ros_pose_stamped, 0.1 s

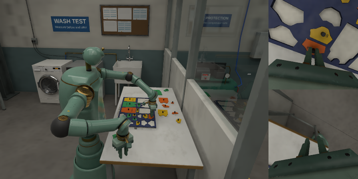R 299 -446 124, 0 0 -100, -83 -56 0, 26. L 556 132 22, 0 0 -100, -8 100 0, 11. Base. Camera 314 -1167 827, 6 92 -39, 100 -6 1
right_pose: {position: {x: 0.2993, y: -0.4461, z: 0.1237}, orientation: {x: -0.885, y: 0.467, z: 0.001, w: 0.000}}
right_gripper: {position: 0.0259}
left_pose: {position: {x: 0.5562, y: 0.1323, z: 0.0224}, orientation: {x: 0.039, y: -0.999, z: 0.000, w: 0.000}}
left_gripper: {position: 0.0109}
base: {forward: 0.0000, left: 0.0000, turn_left: 0.000}

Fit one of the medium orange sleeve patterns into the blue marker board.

right_pose: {position: {x: 0.2995, y: -0.4457, z: 0.1238}, orientation: {x: -0.885, y: 0.466, z: 0.001, w: 0.000}}
left_pose: {position: {x: 0.5565, y: 0.1323, z: 0.0211}, orientation: {x: 0.039, y: -0.999, z: -0.001, w: 0.001}}
left_gripper: {position: 0.0259}
